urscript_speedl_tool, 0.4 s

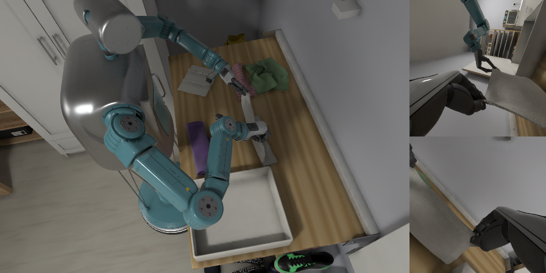R 115 919 568, 20 98 7, 94 -22 28, 0, tips 16 43 123, 20 55 125, 4 51 123. L 75 922 810, 72 55 -42, -5 64 77, 0, tips 14 -38 125, 22 -48 125, 4 -49 125. Base. Camera 1915, -9 84 54, 99 11 0

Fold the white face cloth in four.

speedl(in_tool([0.005, -0.058, 0.048, 0.09, -0.01, -0.01]), a=5) # right
rq_move(255) # right
set_thumb([0.000, 0.000, 0.000]) # right
set_index([0.000, 0.000, 0.000]) # right
set_middle([0.000, 0.000, 0.000]) # right
speedl(in_tool([0.071, 0.032, -0.001, -0.11, -0.07, -0.06]), a=5) # left
rq_move(254) # left
set_thumb([0.000, 0.000, 0.000]) # left
set_index([0.000, 0.000, 0.000]) # left
set_middle([0.000, 0.000, 0.000]) # left
set_base([0.000, 0.000, 0.000])
